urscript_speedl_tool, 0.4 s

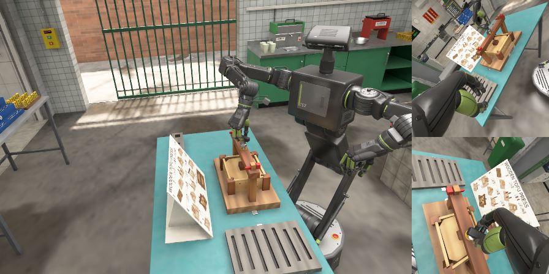R 135 634 1095, 17 97 17, -69 24 -68, 16, tips 14 30 125, 24 60 125, 6 62 124, -10 43 56, -22 42 51. L 472 593 752, -1 100 0, 92 1 -39, 19, tips 15 -30 125, 24 -64 126, 6 -64 125, -10 -41 66, -22 -39 59. Base. Camera 903, -3 49 87, 100 6 0

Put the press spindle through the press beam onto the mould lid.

speedl(in_tool([-0.007, -0.003, 0.002, 0.00, 0.44, 1.87]), a=5) # right
rq_move(253) # right
set_thumb([0.000, 0.000, 0.000]) # right
set_index([0.000, 0.000, 0.000]) # right
set_middle([0.000, 0.000, 0.000]) # right
set_ring([0.000, 0.000, 0.000]) # right
set_little([0.000, 0.000, 0.000]) # right
speedl(in_tool([0.000, 0.000, 0.000, 0.00, 0.00, 0.00]), a=5) # left
rq_move(204) # left
set_thumb([0.000, 0.000, 0.000]) # left
set_index([0.000, 0.000, 0.000]) # left
set_middle([0.000, 0.000, 0.000]) # left
set_ring([0.000, 0.000, 0.000]) # left
set_little([0.000, 0.000, 0.000]) # left
set_base([0.000, 0.000, 0.000])
